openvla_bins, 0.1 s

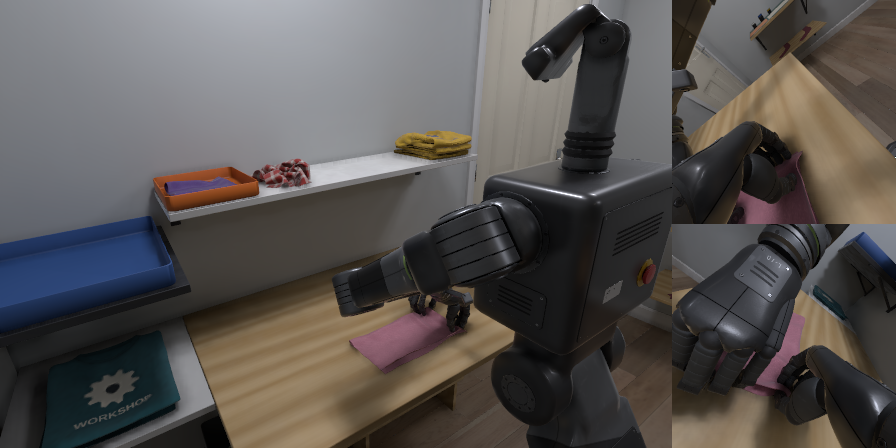R 293 280 1212, -3 97 26, -86 11 -51, 11, tips 16 39 120, 21 62 124, 4 67 124, -13 66 121, -28 68 109. L 362 306 1126, 5 93 35, -80 25 -54, 21, tips 15 -29 124, 21 -64 125, 4 -65 125, -13 -65 122, -27 -67 109. Base. Camera 1493, -5 -94 -35

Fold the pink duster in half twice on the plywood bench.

129 128 128 128 128 128 14 128 128 128 128 127 128 128 127 128 128 127 128 128 128 128 128 129 128 128 128 128 37 129 122 126 128 131 126 127 130 127 128 128 128 128 128 128 128 128 128
